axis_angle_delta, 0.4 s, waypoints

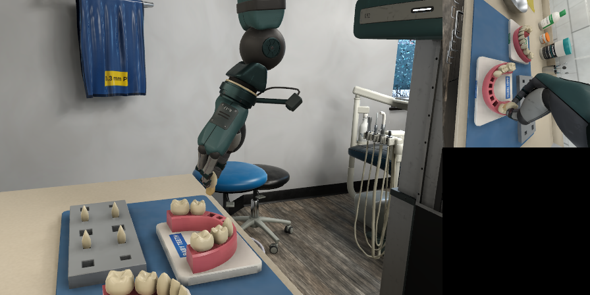R 457 -18 1028, 2 -45 -89, 76 59 -27, 4, tips 15 34 124, 15 62 125, 6 45 62. Base. Camera 660 630 1248, -31 -92 -24, -95 32 1

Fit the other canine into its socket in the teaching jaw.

position: -0.2 0.4 -0.4; rotation: -0.22 0.16 0.96 1.4; gripper: 0.0; thumb: 0.1 1.0 -0.3; index: 0.1 -0.9 -0.3; middle: 0.0 0.0 0.0
base: 0.0 0.0 0.0
